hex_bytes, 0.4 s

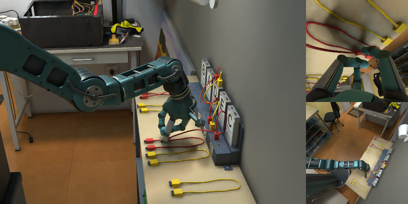R 47 661 989, -27 96 7, -95 -25 -16, 27, tips 0 22 124, 19 11 152, -19 11 152. Base. Camera 688, 0 48 88, 100 0 0

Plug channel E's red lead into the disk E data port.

80A7E5845800800800D0A800800800800800800800800800800800800
